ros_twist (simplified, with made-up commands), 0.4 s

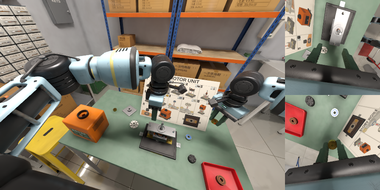R 517 -268 965, 0 0 -100, 83 56 0, 24. L 473 15 1011, 0 0 -100, -100 10 0, 59. Base. Head 12 40. Camera 187 17 1345, 75 15 -64, 20 -98 0

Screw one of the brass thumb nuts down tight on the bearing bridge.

right_twist: {linear: {x: -0.063, y: 0.164, z: 0.097}, angular: {x: 0.01, y: 0.01, z: 0.66}}
right_gripper: {position: 0.000}
left_twist: {linear: {x: 0.090, y: 0.199, z: -0.072}, angular: {x: 0.02, y: 0.00, z: 0.00}}
left_gripper: {position: 0.053}
cmd_vel: {linear: {x: 0.000, y: 0.000}, angular: {z: 0.000}}
head: {pan: 0.00, tilt: 0.00}
